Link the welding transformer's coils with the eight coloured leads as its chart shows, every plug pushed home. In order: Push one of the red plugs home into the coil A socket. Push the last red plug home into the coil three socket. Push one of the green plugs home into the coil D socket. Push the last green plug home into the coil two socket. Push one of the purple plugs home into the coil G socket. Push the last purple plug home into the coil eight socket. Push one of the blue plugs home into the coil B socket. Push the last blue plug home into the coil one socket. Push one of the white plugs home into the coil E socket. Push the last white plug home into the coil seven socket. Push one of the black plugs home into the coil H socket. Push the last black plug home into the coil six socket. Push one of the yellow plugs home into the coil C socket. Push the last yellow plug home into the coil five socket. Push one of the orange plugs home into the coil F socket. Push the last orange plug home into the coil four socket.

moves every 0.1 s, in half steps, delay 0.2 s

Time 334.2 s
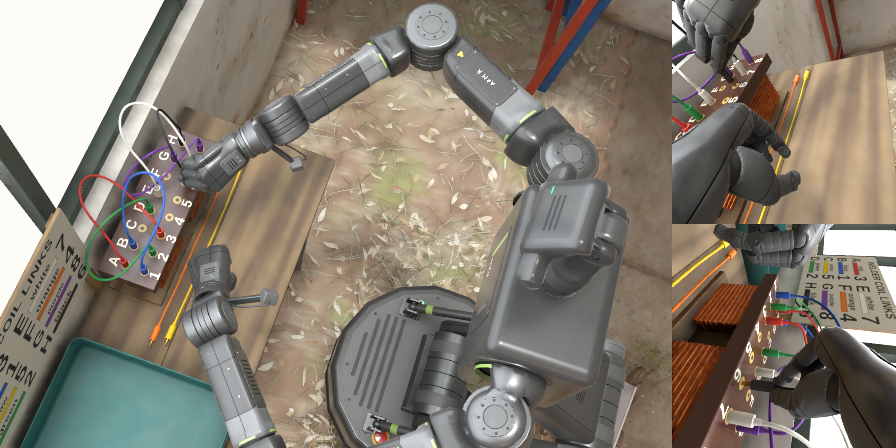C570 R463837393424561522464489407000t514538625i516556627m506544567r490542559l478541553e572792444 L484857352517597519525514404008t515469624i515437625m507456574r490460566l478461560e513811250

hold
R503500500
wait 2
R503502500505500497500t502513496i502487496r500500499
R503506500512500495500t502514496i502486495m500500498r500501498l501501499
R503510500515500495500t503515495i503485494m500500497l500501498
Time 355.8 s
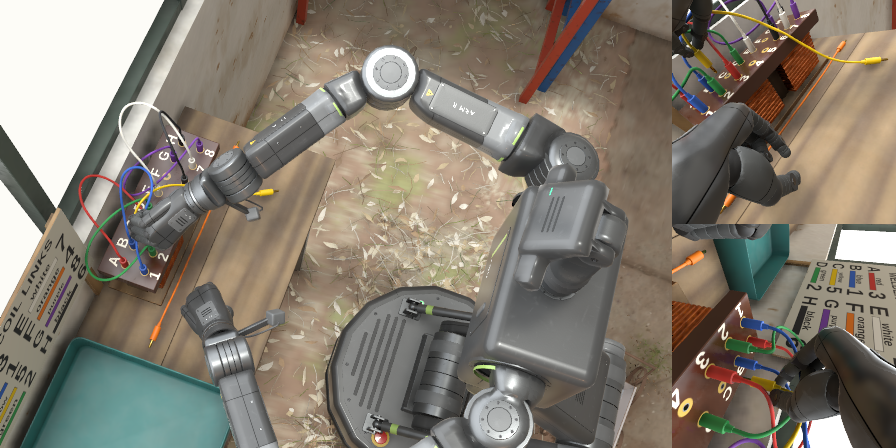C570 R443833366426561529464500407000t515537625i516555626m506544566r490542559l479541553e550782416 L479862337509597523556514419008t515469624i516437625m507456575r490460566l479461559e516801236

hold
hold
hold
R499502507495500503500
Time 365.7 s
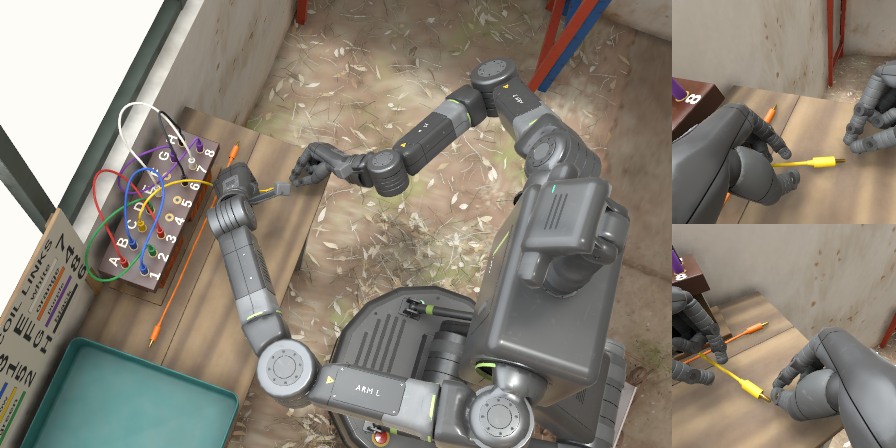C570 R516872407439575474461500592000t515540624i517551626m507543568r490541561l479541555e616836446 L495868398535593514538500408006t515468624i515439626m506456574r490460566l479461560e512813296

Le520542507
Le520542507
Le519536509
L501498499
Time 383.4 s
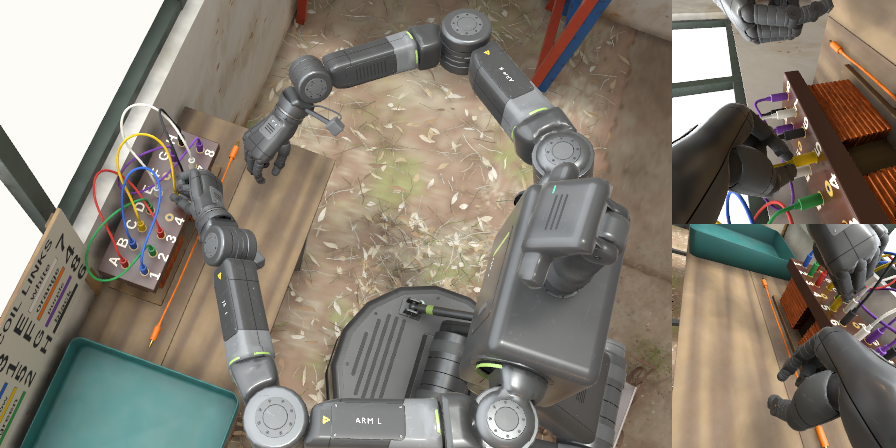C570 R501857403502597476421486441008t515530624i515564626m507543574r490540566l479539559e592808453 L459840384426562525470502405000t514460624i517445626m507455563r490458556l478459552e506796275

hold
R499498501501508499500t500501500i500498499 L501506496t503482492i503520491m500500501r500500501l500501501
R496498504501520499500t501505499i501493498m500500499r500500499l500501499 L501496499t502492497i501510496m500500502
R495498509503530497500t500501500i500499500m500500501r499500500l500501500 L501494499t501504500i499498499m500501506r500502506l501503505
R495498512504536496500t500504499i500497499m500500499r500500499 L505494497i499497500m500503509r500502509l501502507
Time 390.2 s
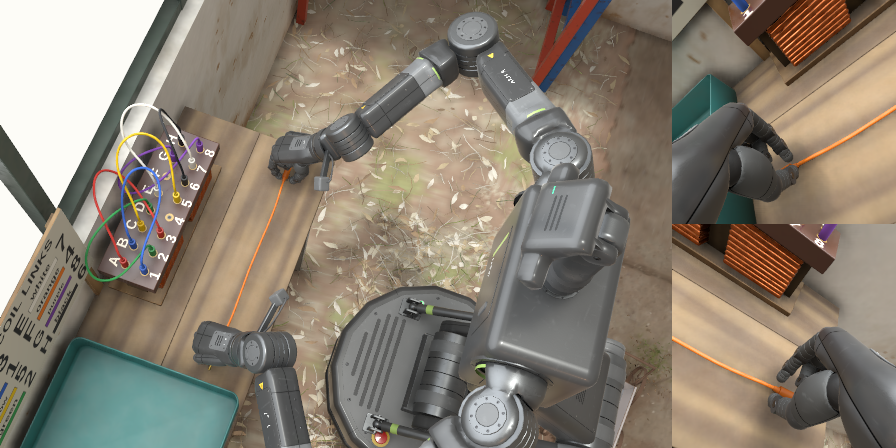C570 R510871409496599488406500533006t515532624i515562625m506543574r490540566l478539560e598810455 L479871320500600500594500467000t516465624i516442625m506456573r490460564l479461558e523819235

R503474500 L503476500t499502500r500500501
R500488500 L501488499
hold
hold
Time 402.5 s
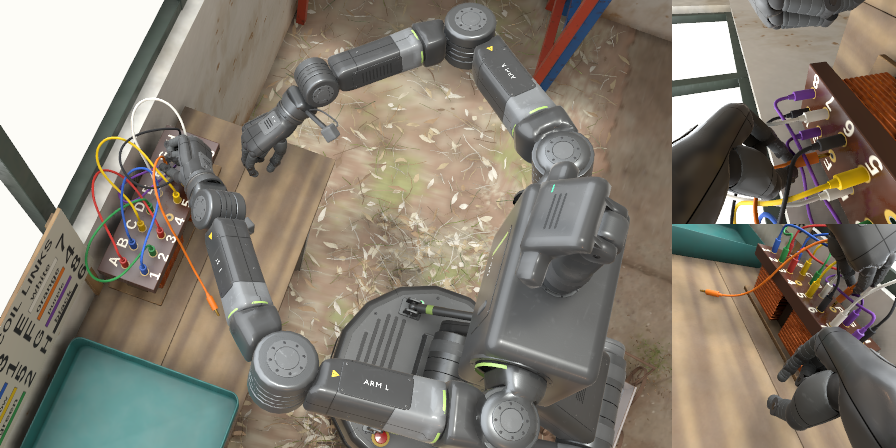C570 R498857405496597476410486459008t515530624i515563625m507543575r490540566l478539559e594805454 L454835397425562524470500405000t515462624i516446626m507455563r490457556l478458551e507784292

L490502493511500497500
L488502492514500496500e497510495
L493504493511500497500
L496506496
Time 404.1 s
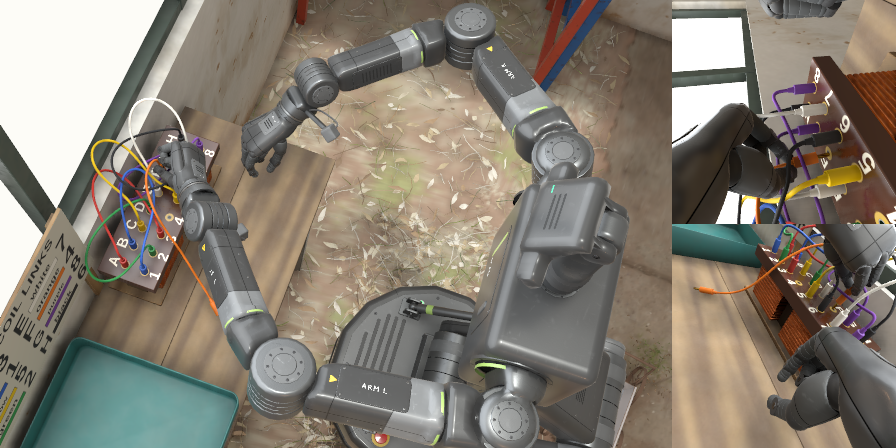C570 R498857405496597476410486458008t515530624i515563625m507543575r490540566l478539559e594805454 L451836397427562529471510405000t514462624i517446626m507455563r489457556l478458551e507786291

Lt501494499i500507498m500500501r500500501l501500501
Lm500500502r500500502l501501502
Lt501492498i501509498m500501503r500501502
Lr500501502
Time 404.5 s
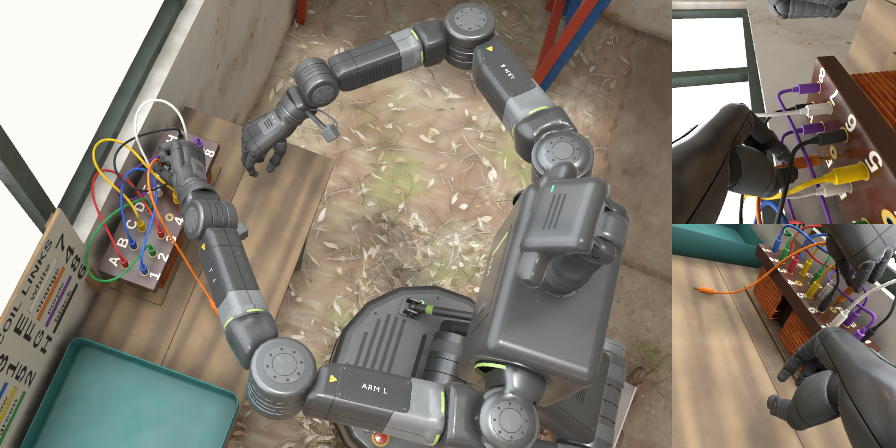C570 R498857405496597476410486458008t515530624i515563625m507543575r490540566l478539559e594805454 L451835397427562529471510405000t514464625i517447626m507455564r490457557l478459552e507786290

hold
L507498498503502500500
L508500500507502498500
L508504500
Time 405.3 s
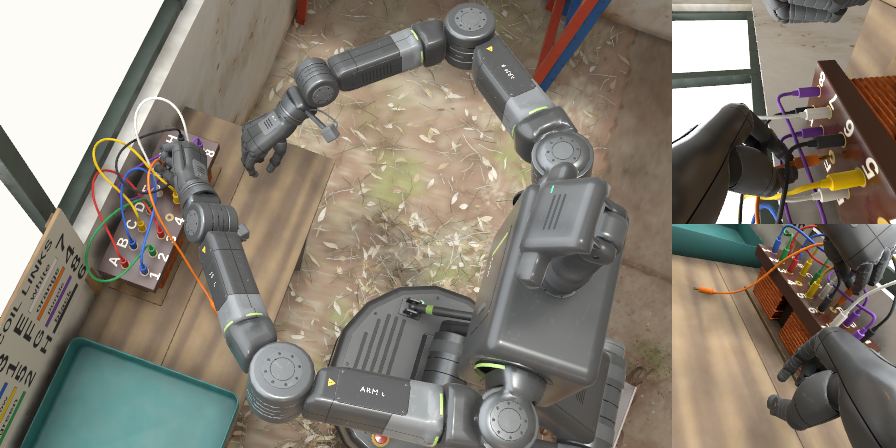C570 R498857405496597476410486458008t515530624i515563625m507543575r490540566l478539559e594805454 L452836397427561531470513406000t514463625i516446626m507456566r490458559l478459553e507788289

Lt502489497i502511497m500499500
L500500497t502488496i502513496m500499499r500499499l500499499
Lt502487496i502514495m500499498r500499498
Lt502485495i502514495m500500498l500499498
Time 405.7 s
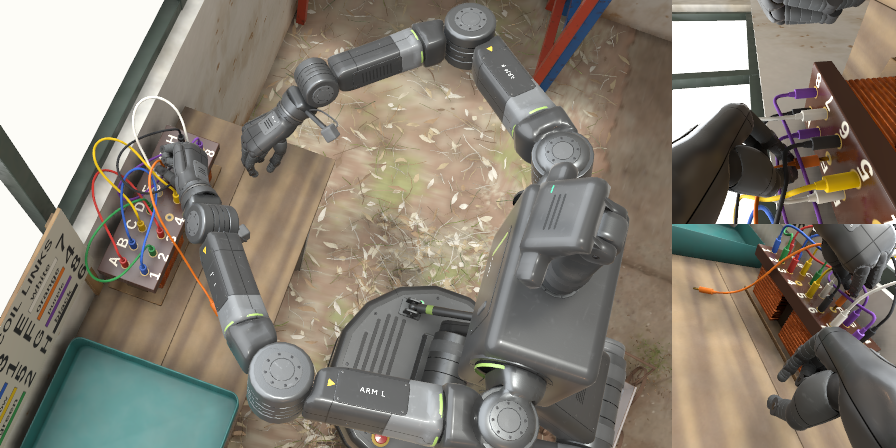C570 R498857405496597476410486458008t515530624i515563625m507543575r490540566l478539559e594805454 L452837397427561531470513406000t514463625i517447626m507455566r490458559l478459553e507788289

Li502514495m500500498r500499498
L503502497499500501500t503480493i503519492
L507504495492500503500t504475490i505524489
L508508497485498505500
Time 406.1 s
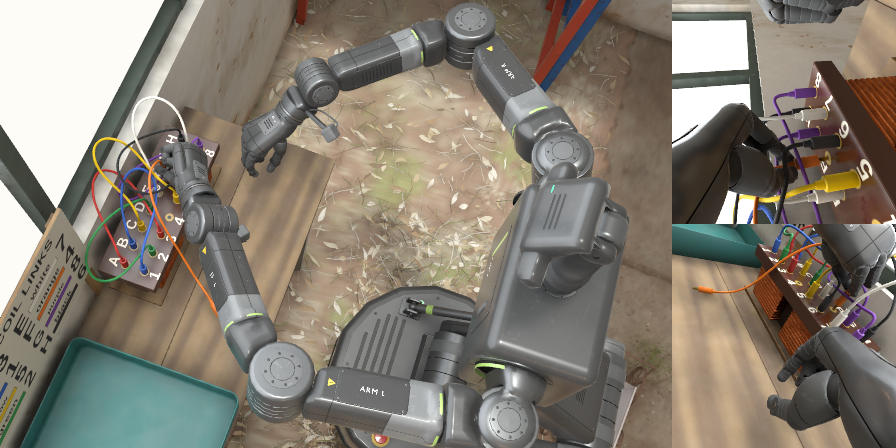C570 R498857405496597476410486458008t515530624i515563625m507543575r490540566l478539559e594805454 L452837397427561531470512405000t514463625i517448626m507455563r490457556l478458551e507788289

L507512498481498507500
L504516496485498505500
L501522493
L500522492
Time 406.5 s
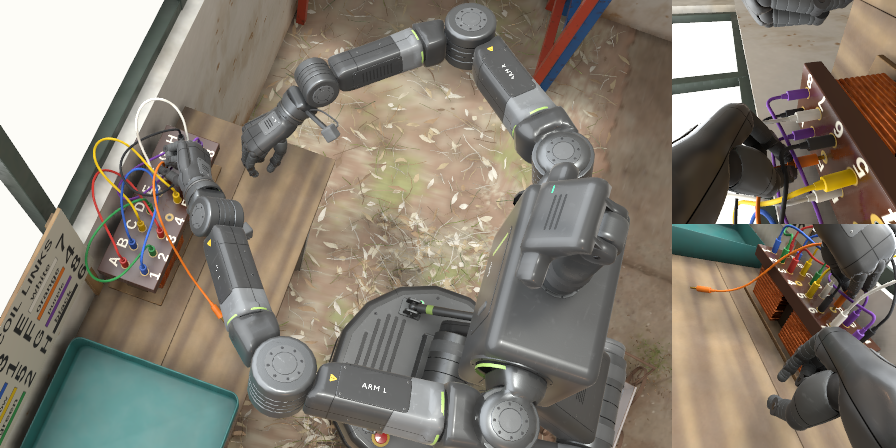C570 R498857405496597476410486458008t515530624i515563625m507543575r490540566l478539559e594805454 L453838397425561524470501405000t514462625i516447626m507455563r490457556l478458551e507787292

L499524489
L499526489
L498526493
L498526496
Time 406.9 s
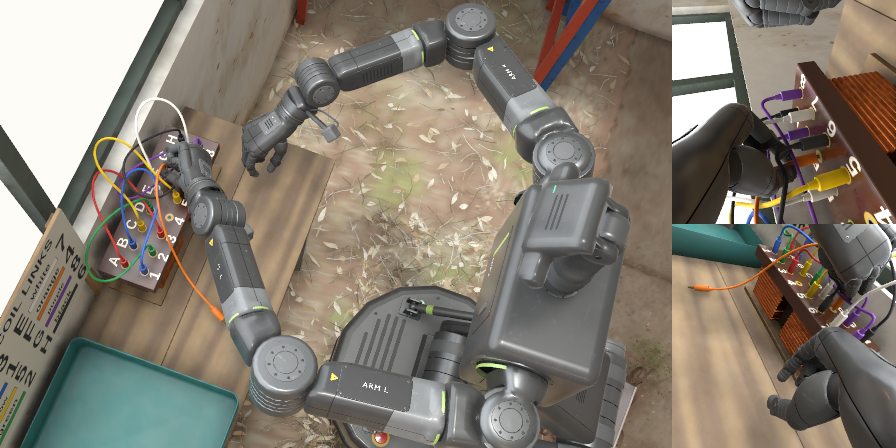C570 R498857405496597476410486458008t515530624i515563625m507543575r490540566l478539559e594805454 L453839396424561525470501405000t513461624i516446626m507455563r490457556l478458551e507788291

hold
hold
hold
hold
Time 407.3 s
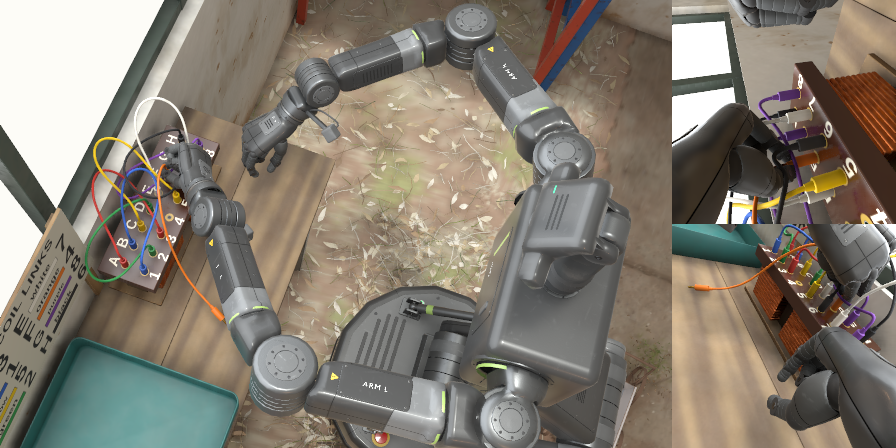C570 R498857405496597476410486458008t515530624i515563625m507543575r490540566l478539559e594805454 L453840397425561525470501405000t513461624i516446626m507455563r490457556l478458551e507788292

hold
L501504496t504479492i504523490
L503494497t503489496i502512495m500501504r500501502l501502502
L503494497t502502499i499494500m500501509r500501505l501503504
L505490497t501507500i498489500m500500508r500502505l501502507
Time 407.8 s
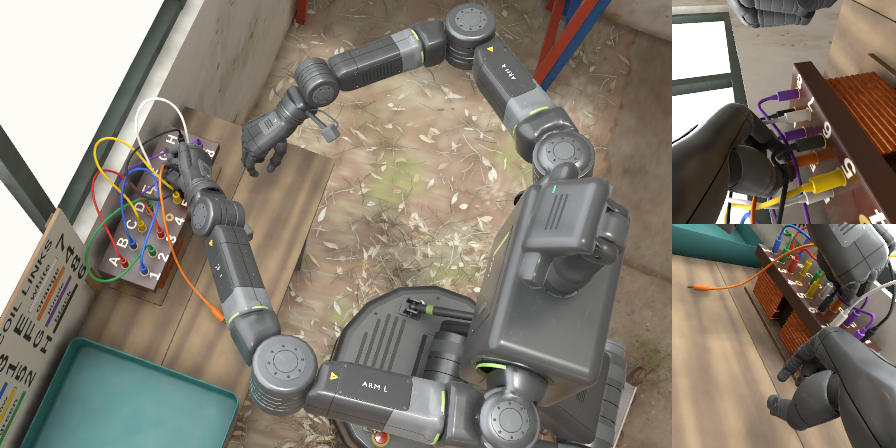C570 R498857405496597476410486458008t515530624i515563625m507543575r490540566l478539559e594805454 L453840397425561524470501405000t513462624i516446626m507455563r490457556l478458551e507788292

L514468494t501507500i499491499m500500506
L524442492t501507500r500500502
L529422488t501505500r500500502l500500502e499448477
L539420487t500502500m500500501r500500502
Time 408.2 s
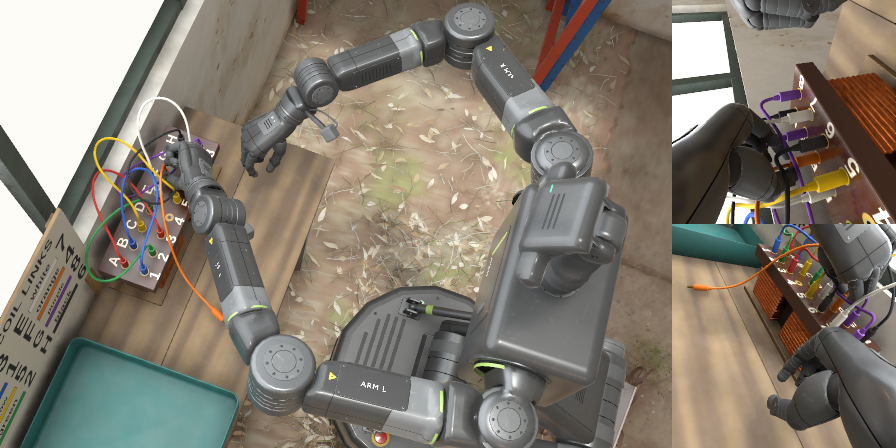C570 R498857405496597476410486458008t515530624i515563625m507543575r490540566l478539559e594805454 L455835396425562523470500404007t515469624i515437625m507456573r490459562l478461558e507785290

L557426478t500500501r500500502
L576442472t500497500i500501500r500501503
L586462461505494494500i500502499r500501502
L582482453511486488500t501492498i501507499m500500497r500500498l501499498
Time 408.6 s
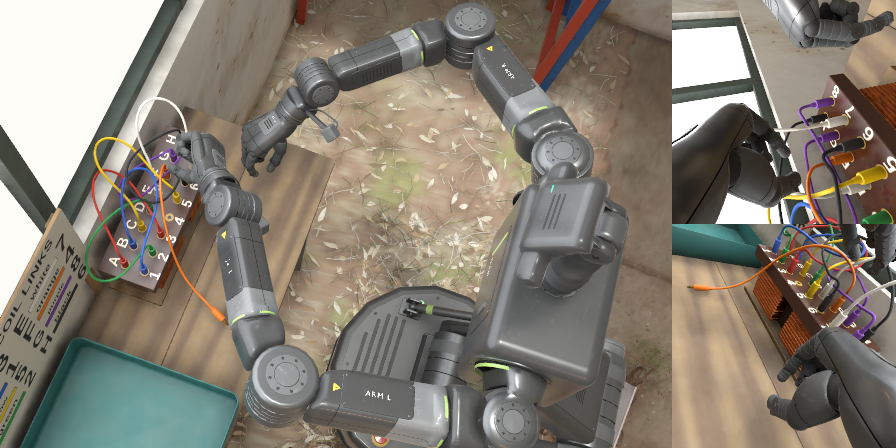C570 R498857405496597476410486458008t515530624i515563625m507543575r490540566l478539559e594805454 L464822393425561524470500404009t515470625i515437625m507456574r490459564l478461560e506776283

L558498450519478482500t500499500i500499500m499500500r500500501l501500500
L533506454523474480500t500497499i500501500m499500500r500500499l501500500
L515514457524472479500t499503501i499498501m500500502r500500502
L512514457523472477500t500499500i500502500m500501500r500501500
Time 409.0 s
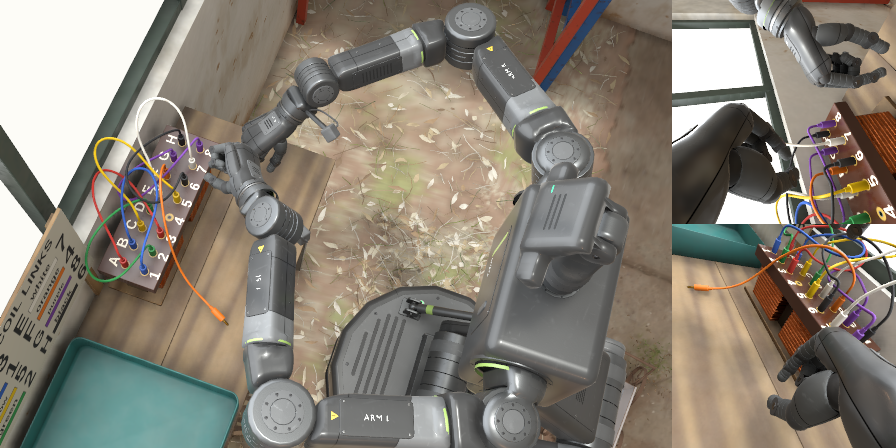C570 R498857405496597476410486458008t515530624i515563625m507543575r490540566l478539559e594805454 L477819385428565522481511402003t516465624i516439625m506456573r490460565l479461559e505783272

L510514456523474477500t500495498i501506498m500500497r500500498l500500498
L510512458524474479500t500502500i500499500m500500501r500500501l500500501e506542463
L510512458523474480500r500500501l500500501
L510512458523472480500i499496502m500500502
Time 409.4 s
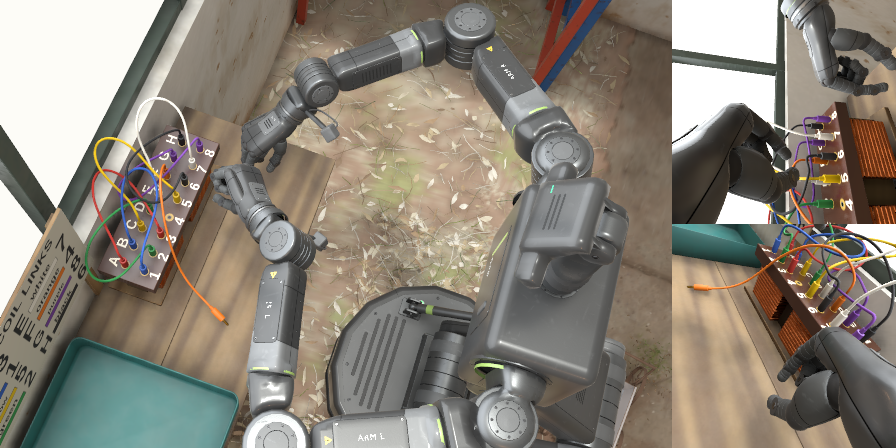C570 R498857405496597476410486458008t515530624i515563625m507543575r490540566l478539559e594805454 L480822376434573520502528404000t515463623i516443624m506456572r490460565l479461558e506792264

L509516457522472479500
L509514457523472477500
L509514457524474479500
L510516456524474479500
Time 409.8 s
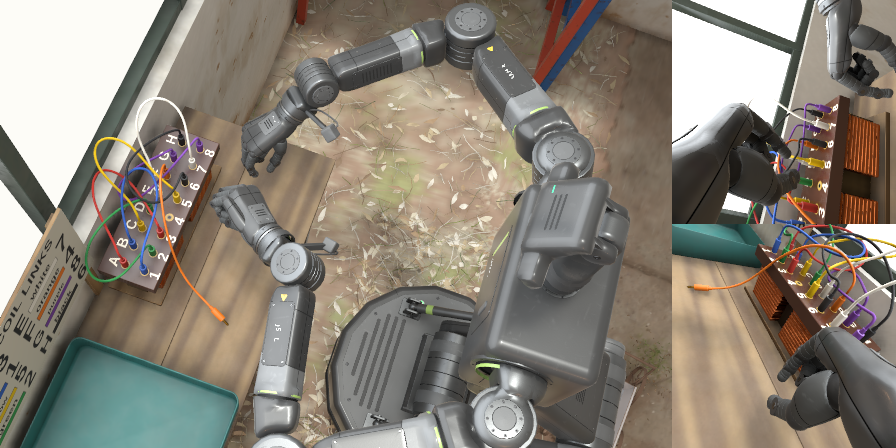C570 R498857405496597476410486458008t515530624i515563625m507543575r490540566l478539559e594805454 L482825369441578520524541412006t515468624i515438626m506456574r490460566l479461560e508801258

L510518456523472480500
R500498494t500502500i500498500 L510518458522472479500
R490498472499500499500t500504499i501496499m500500499l501500500 L510520458522474479500
R478500443496498499500t500502500i500499500m499500500e461502484 L509522457524474479500t500498501i501504500e520530469
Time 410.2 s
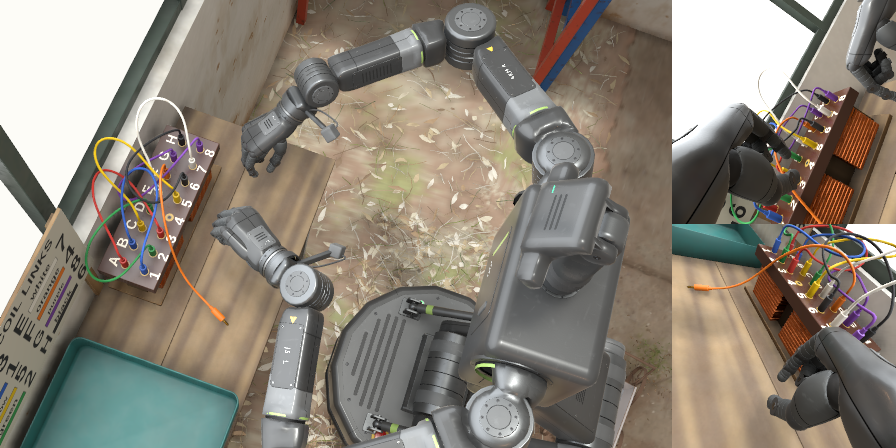C570 R498857405496597476410486458008t515530624i515563625m507543575r490540566l478539559e594805454 L484829360449583524546549426006t515468624i515439626m506456574r490460566l479461560e512809251

R467500414494498497500t500503499i500497499m500500499e442504472 L510524456524472479500t500496501i501506500
R461502400491498498500t500499501i500501501m500500501e434508463 L510524456524472479500t500495500i501506500
R460502392491498498500t500502499i500498499m500500499 L510526456522474479500t500494500i501507500
R460504392491498498500t500506498i501494498m500500497r500500497l500500498 L509528457522474479500t500494499i501506499
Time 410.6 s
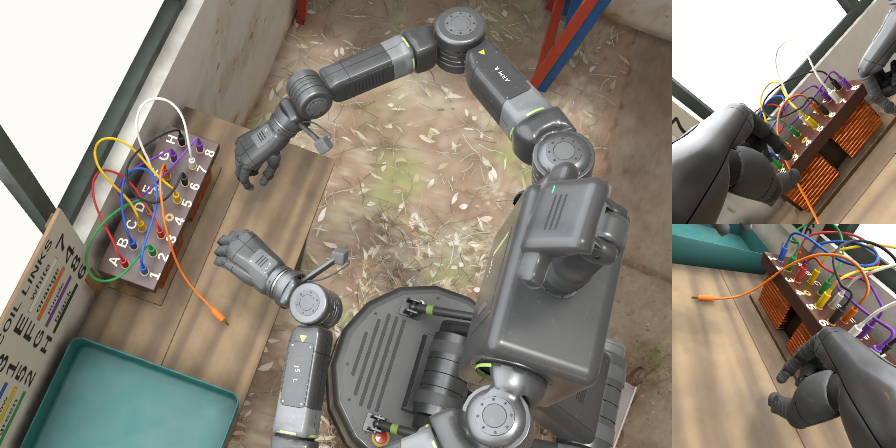C570 R493857393498596472410486458003t515534624i516560625m506543574r490540566l479539559e584806449 L486834352456585529565552445001t515466625i516443626m506456574r490460566l479461560e516815245

R459504393491498498500t500499500i500501500m499500500r501500500l500500501 L510528458523474480500t500495500
R459504393491498498500m500500501r500500501l500500501 L512530457524472479500t500499499
R459506393491498498500m500500502e434510436 L512532457524472479500t500495498i500506498m500500499r500500499l500500499
R460508395491498498500 L510532458523472477500m500500497r500500497l500500497
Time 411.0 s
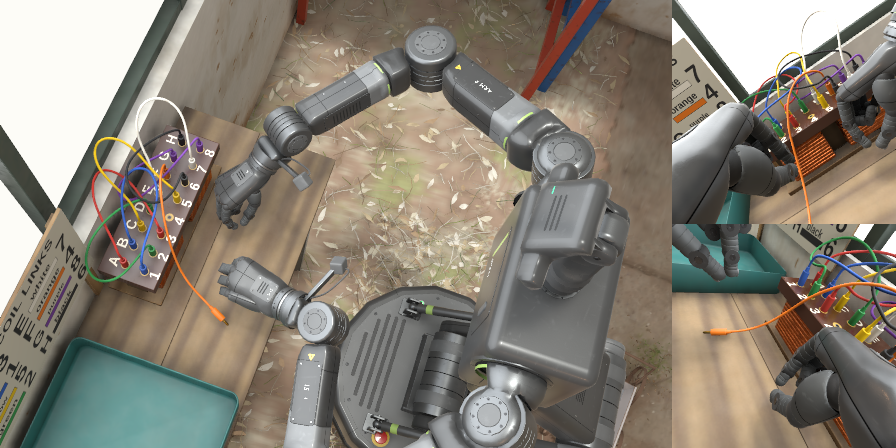C570 R485858372501594466411486457001t515535623i516558624m506543573r490540565l479539559e571810438 L488840344463586535580549466000t515460625i517448626m506456574r490460566l479461560e522821239

R462516402494498497500 L510534458522474479500
R467524414494500497500 L510532458523474480500m500500497r500500497l501500497
R478538440 L512536457523474480500m500500497r500499498l501499498e532512467
R487544467 L513536458524472479500m500500497r500499498
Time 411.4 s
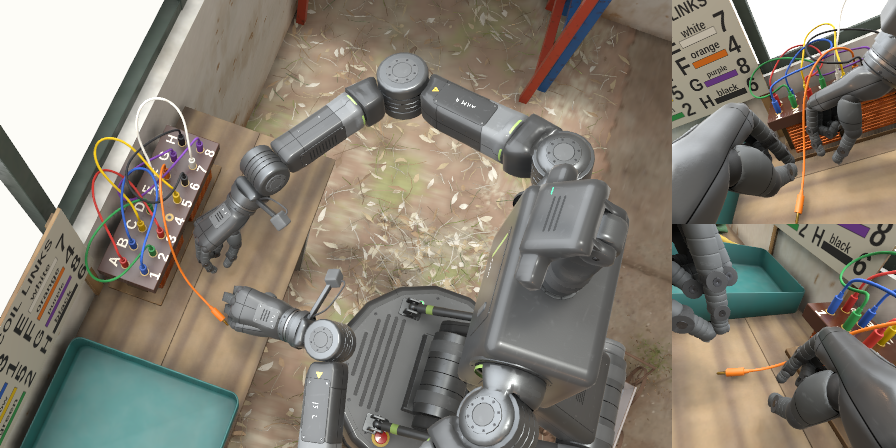C570 R477861352504592462411486457005t515532624i516561625m506544574r490540566l479539560e559812424 L490846336468585543591539489000t515460624i517449625m506456572r490460563l478461557e528826233

R497530489 L512536460523472477500l500499499
R500512497 L512536460523474477500t501496499i501504499
L510536458522474479500
L512538460522474479500
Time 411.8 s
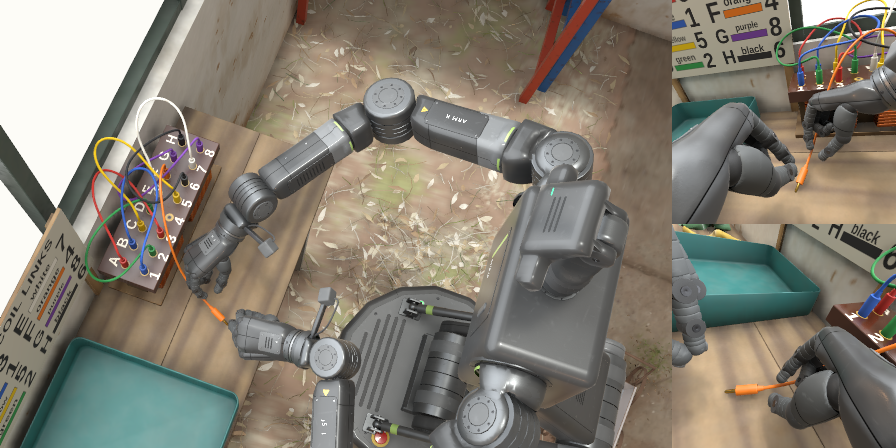C570 R475868345504592461411486457005t515532624i516561625m506544574r490540566l479539560e558816419 L492854328472581551596525512000t515460624i517449625m506456568r490459561l479460555e535828227

L506540463523472480500
L498542469523474480500t500496499
L478546491518480483500e509512502
L460546512509488490500e493518523
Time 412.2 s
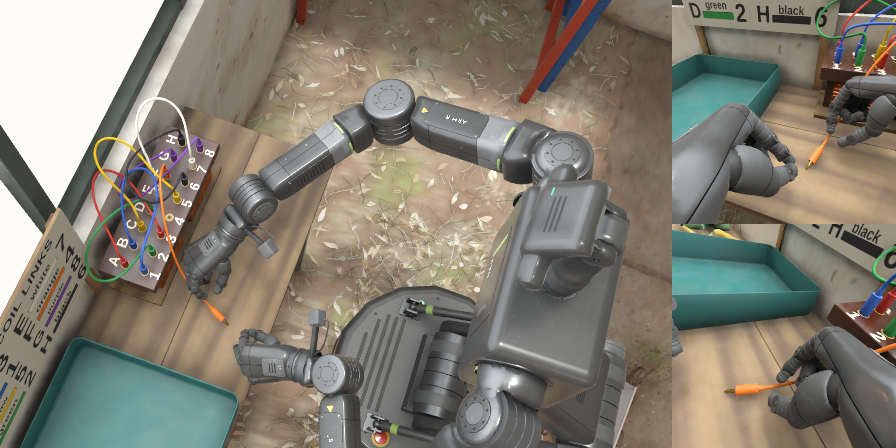C570 R474868345504592461411485457005t515532624i516561625m506544574r490540566l479539560e557816419 L493861320473577559594509532000t515460624i517449626m506456568r490459561l479460555e541830222

L452540527504494496500e485522535
L459530528
L476514518
L492504509
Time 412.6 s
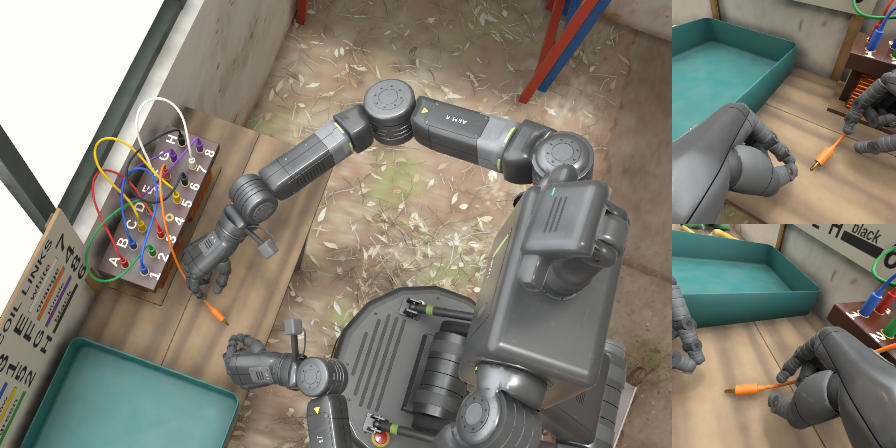C570 R474868345504592461411486457005t515532624i516561625m506544574r490540566l479539560e558816419 L486870322474574562592500540000t515461624i517449626m506456568r490459561l479460555e539833227

hold
Li500503499
hold
Lt500497499
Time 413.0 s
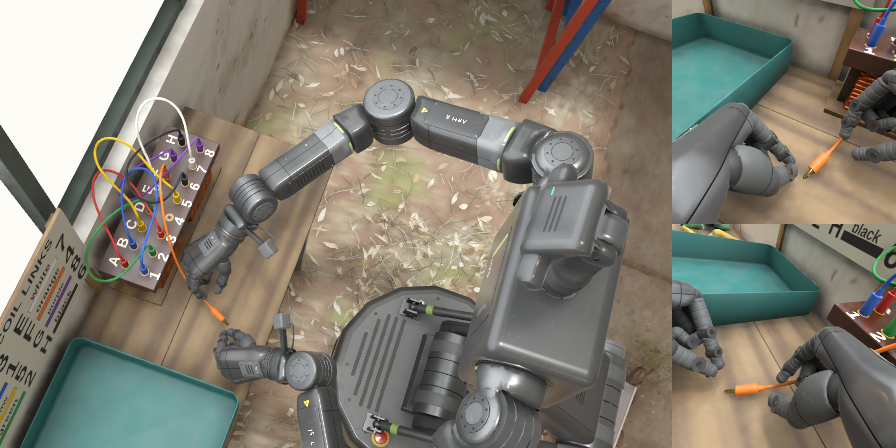C570 R474868345504592461411485457005t515532624i516561625m506544574r490540566l479539560e558816419 L483872324474574562592500540000t515460624i517449626m506456568r490459561l479460555e539834228

Li501503499
R503498503 L503498503
R503498505
hold
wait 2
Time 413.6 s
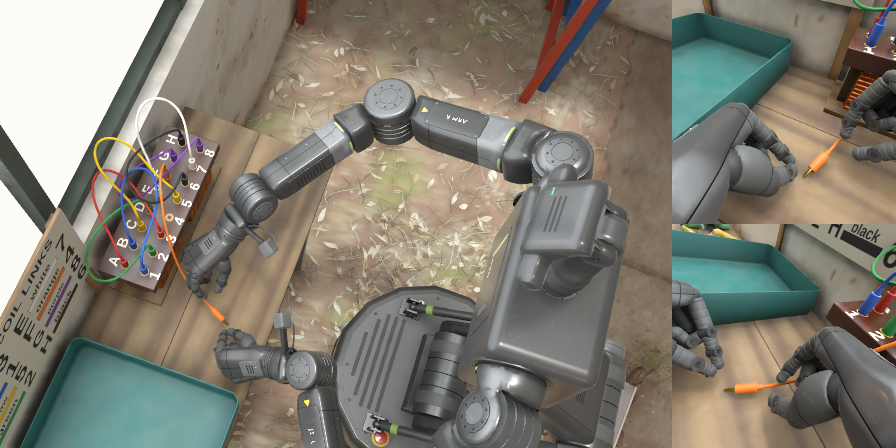C570 R475868346504592461411485457005t515532624i516561625m506544574r490540566l479539560e558816419 L484872324474574561592500540000t515461624i517449626m506456568r490459561l479460555e539834229

R501498493504490501500t500498500i499502500 L498490496497508503500
R499498489510482501500 L497482489493518505500t500500499i500499500m500500501r500500501l500501501
R496496483517474499500 L492474482491528508500t500506500i499492501m500500504r500500502l500500502
R498496482521468497500 L490472478488536508500t500510500i498485501m500500506l500500503
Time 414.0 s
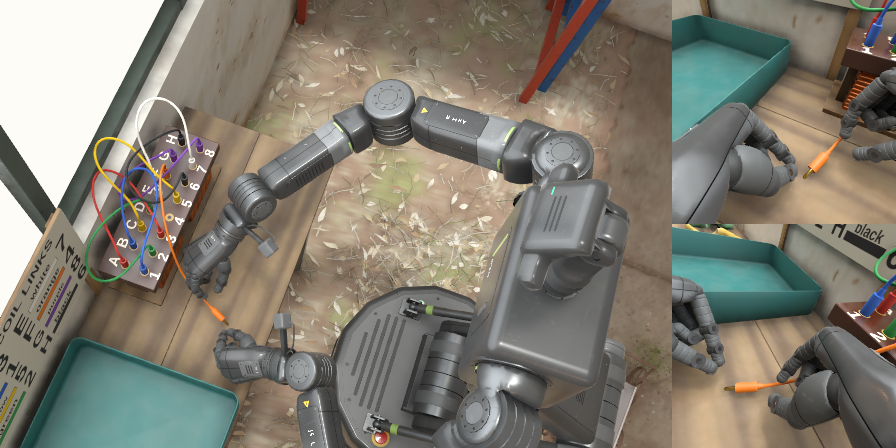C570 R474869344506593464413487452007t515531624i515562625m506544574r490540566l479539560e557816417 L483871323476575561594502535000t515461624i517448626m506456568r490459561l479460555e538832227

R496498480523466499500 L490470478488538508500i498489500r500500502l500500502
R498500482520470499500 L489468477488538508500r500500502l500500502
R499498486517476499500 L490466478489538509500r500500502
R501496490513482501500 L490468478488538511500r500500502l500500501
